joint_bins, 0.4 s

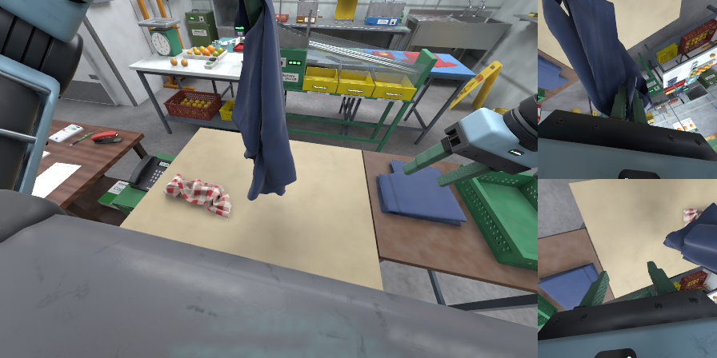R joints 90 58 -53 121 -82 97 -119, 399 -227 368, 17 29 -94, -7 96 28, 68. L joints 121 26 -62 97 74 -112 21, 496 134 571, 62 3 -78, 52 73 44, 7. Torso joints 501. Base. Camera 112 17 621, 63 14 -77, 22 -98 0

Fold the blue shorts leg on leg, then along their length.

113 123 130 119 123 131 123 157 110 124 133 121 118 128 121 11 136 128 128 128
